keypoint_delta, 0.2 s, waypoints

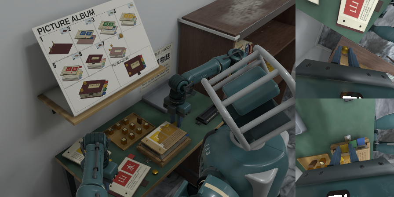R 124 905 1008, 1 100 0, 74 -1 -67, 24. L -151 865 640, 1 100 -1, 91 -1 -42, 21. Base. Camera 970, 0 61 79, 100 0 0

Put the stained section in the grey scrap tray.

R500490500518499484482500516 L500500500481500509519499491 B500500500
